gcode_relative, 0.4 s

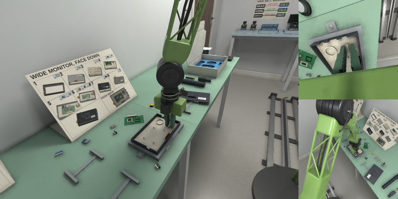R 727 -50 818, 0 -1 -100, -84 55 -1, 12. Base. Camera 762 425 1246, 7 -85 -52, -100 -4 -8

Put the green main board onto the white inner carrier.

G91 G1 X0.0 Y0.0 Z9.8
